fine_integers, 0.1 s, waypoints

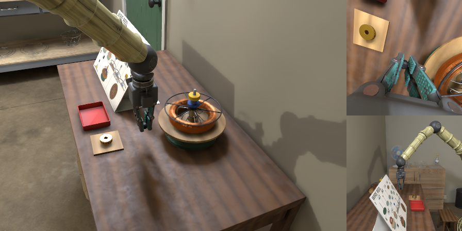R 855 -236 92, 0 0 -100, 91 -41 0, 14. Camera 360 -819 697, 59 54 -60, 70 -72 4
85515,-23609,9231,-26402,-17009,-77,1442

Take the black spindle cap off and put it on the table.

84225,-23004,2456,-27187,-15746,-73,741
